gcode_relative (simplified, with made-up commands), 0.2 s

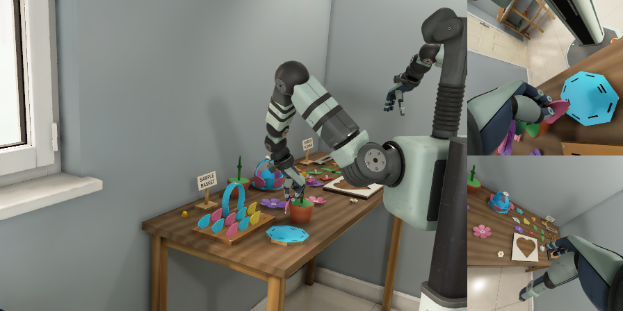R 534 -171 391, 0 0 -100, 100 0 0, 81, tips 13 -10 103, 18 89 104, 3 90 105, -11 90 102. L 408 265 121, 23 13 -96, 32 93 20, 0, tips 12 -34 105, 20 -44 106, 5 -45 105, -9 -35 49. Base. Camera -1032 910 653, 93 -29 -24, -28 -96 5

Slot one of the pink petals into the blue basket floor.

T1 G91 G1 X-0.3 Y0.1 Z0.1
T2 G91 G1 X-22.6 Y-29.6 Z-1.7 A-0.7 B0.4 C10.5 S0.0
T2 M100 (ring) 0.0 -0.9 -1.5
